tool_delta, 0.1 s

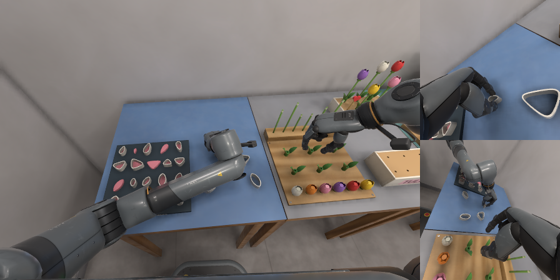R 310 444 320, 0 100 -2, -90 0 43, 19, tips 16 22 124, 26 71 125, 6 44 75, -13 40 67. L 27 594 404, 0 100 0, 30 0 -95, 3, tips 17 -32 123, 25 -59 125, 6 -44 73, -13 -41 65. Base. Head -2 52. Camera 617, 0 79 61, 100 0 0

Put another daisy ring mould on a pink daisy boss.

R500500500500500500501t500500500i500500500m500500499r500500500 L500500489500500500497t501492498i499507498m500500497r500500497 E499500
